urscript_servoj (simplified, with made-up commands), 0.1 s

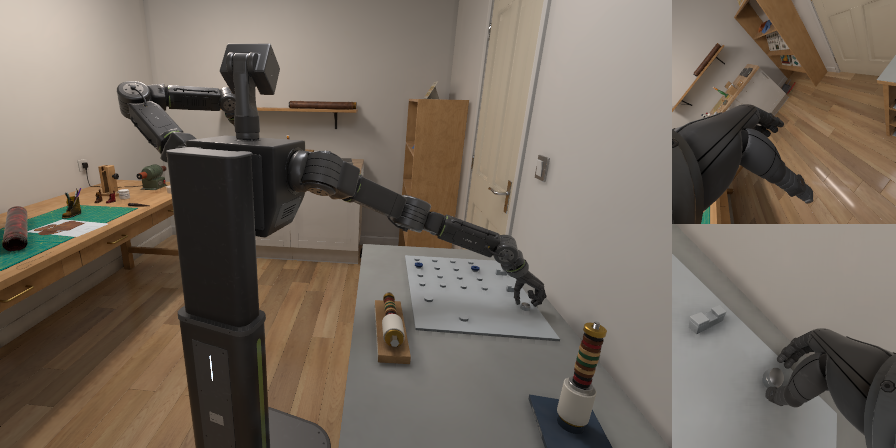R joints 57 35 104 40 -56 -38 -19, 381 -764 34, 0 0 -100, 35 -94 0, 36, tips 13 15 105, 20 63 106, 5 64 105, -8 33 56, -18 33 50. L joints -8 121 30 125 98 -63 52, 443 265 433, 0 0 -100, -100 0 0, 81, tips 13 10 103, 18 -89 104, 3 -89 105, -11 -90 102, -24 -88 86. Torso joints 780. Base. Camera -818 -607 626, 88 35 -31, 38 -93 2
right: servoj([0.9942, 0.6054, 1.8179, 0.6954, -0.9856, -0.6565, -0.3230])
right: rq_move(142)
right: set_thumb([0.013, 0.015, 0.105])
right: set_index([0.020, 0.063, 0.106])
right: set_middle([0.005, 0.064, 0.105])
right: set_ring([-0.008, 0.033, 0.056])
right: set_little([-0.018, 0.033, 0.050])
left: servoj([-0.1446, 2.1107, 0.5285, 2.1760, 1.7077, -1.0923, 0.9119])
left: rq_move(0)
left: set_thumb([0.013, 0.010, 0.103])
left: set_index([0.018, -0.089, 0.104])
left: set_middle([0.003, -0.089, 0.105])
left: set_ring([-0.011, -0.090, 0.102])
left: set_little([-0.024, -0.088, 0.086])
set_torso([0.780])
set_base([0.000, 0.000, 0.0000])

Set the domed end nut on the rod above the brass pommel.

right: servoj([0.9585, 0.6233, 1.8256, 0.6333, -0.9934, -0.6261, -0.2811])
right: rq_move(143)
right: set_thumb([0.013, 0.016, 0.105])
right: set_index([0.020, 0.064, 0.106])
right: set_middle([0.005, 0.063, 0.105])
right: set_ring([-0.008, 0.034, 0.055])
set_base([0.000, 0.000, 0.0001])
